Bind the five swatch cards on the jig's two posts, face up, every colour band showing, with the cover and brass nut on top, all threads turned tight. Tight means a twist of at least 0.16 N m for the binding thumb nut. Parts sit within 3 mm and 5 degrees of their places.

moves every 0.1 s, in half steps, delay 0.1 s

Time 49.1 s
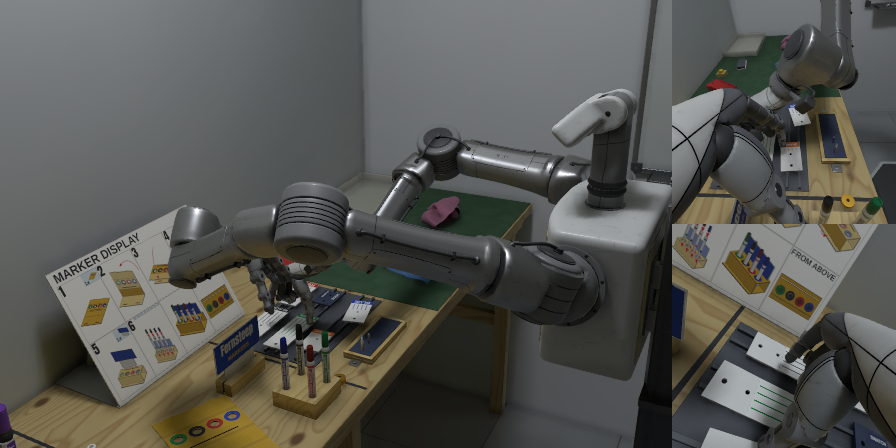C523 R467713628493599491416499554058t510500634i516601636m507547580r489543571e559634674 L466675588549587492483500401103t509510633i525388635m507387635r489387631e491606508

R494504486470500518500t500500499i500499500
R496506486468500518500t500505500i500495500m500500499r500500499e524552532 Le495506509
R495504488467500520500t500501500i500499500m500500501r500500501e523554528
R497504489470500518500t501505501i500496500
R496504491473500515500t500501500i500500499m500500501r500500501
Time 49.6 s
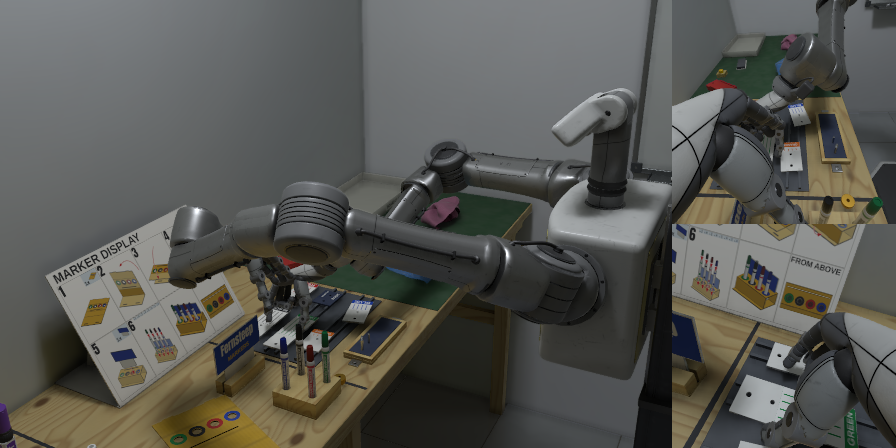C523 R465714623478591464416501554044t512509634i516592636m507547579r489543571e565646682 L466675588549587492483500401103t509510633i525388635m507387635r489387631e491606507

R498504493480500511500t500504500i500495500m500500499r500500499
R500502494488500507500t500498500i500499500m500501500r500500499
R501500496494500505500t500501500i500498500
Rt500502500i500496500m500500499
Rt500498500i499500500m500499500
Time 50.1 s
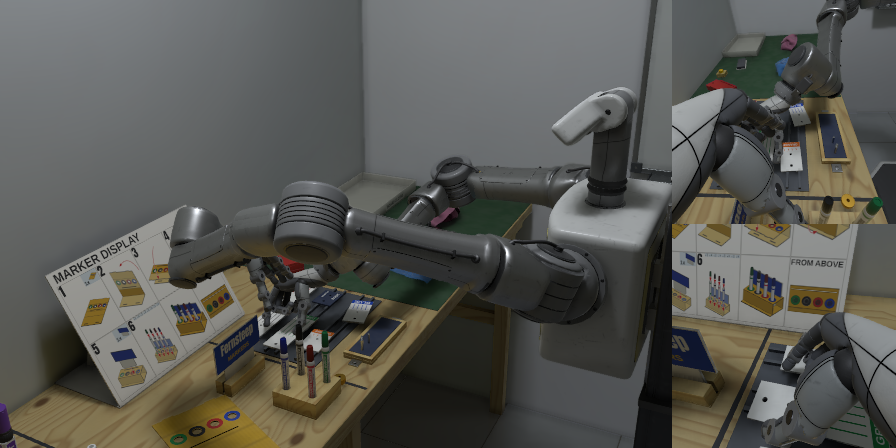C523 R463715621470582451416502554041t512511634i516589635m507547580r489543571e570656685 L466675588549587492483500401103t509510633i525388635m507387635r489387631e491606507

Rt500501500i500501500m500499500
R502500501m500500501
R499508496
R495520490
R493530488
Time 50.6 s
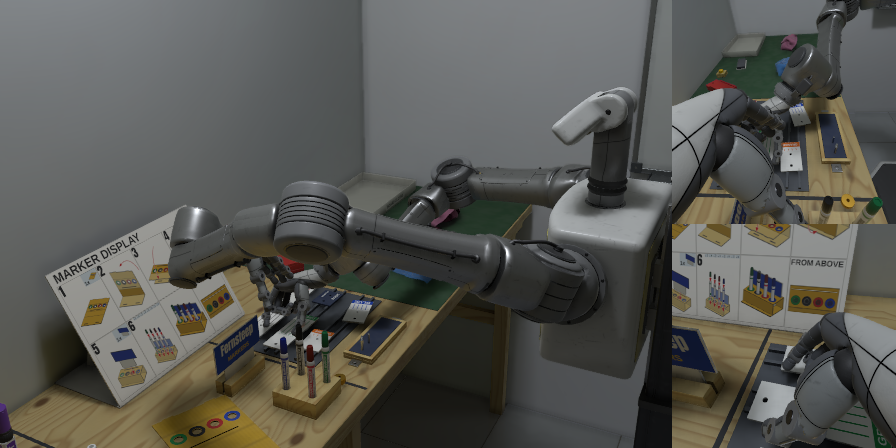C523 R463716621470582451416501554039t512512634i516589635m507547580r489543571e569657685 L466675588549587492483500401103t509510633i525388635m507387635r489387631e491606508

R493532490
R496524493
R499516498
hold
hold
